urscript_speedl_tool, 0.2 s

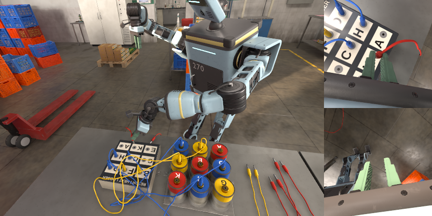R -168 272 1102, 0 100 -1, -57 1 82, 26. L -164 564 559, -54 84 -3, -6 -1 100, 12. Base. Camera 710, -3 58 81, 100 4 0

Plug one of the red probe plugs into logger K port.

speedl(in_tool([0.000, 0.000, 0.000, 0.00, 0.00, 0.00]), a=5) # right
rq_move(194) # right
speedl(in_tool([0.000, 0.000, 0.000, 0.00, 0.00, 0.00]), a=5) # left
rq_move(255) # left
set_base([0.000, 0.000, 0.00])
